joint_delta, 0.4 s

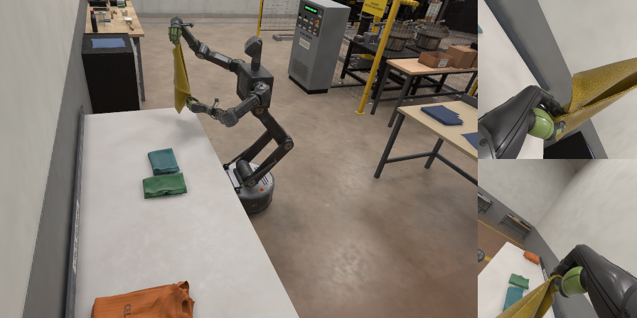R joints 107 23 -43 49 120 -78 -33, 542 -68 1392, 14 66 -74, 16 72 68, 0, tips 13 38 123, 19 48 125, 2 46 125, -13 47 122, -27 49 110. L joints 75 32 -114 120 132 72 34, 471 -30 1016, 38 -89 24, -92 -39 0, 14, tips 15 -31 125, 21 -60 125, 4 -62 125, -12 -60 121, -28 -62 110. Torso joints 386. Base. Camera 870 2022 2001, -30 -76 -58, -95 31 8

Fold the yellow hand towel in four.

Rt505521492i500486494m502494496r500500500l500500500 L497497501507502507492486t501481494i500510497m500507498r500506500l501507500 B500500500
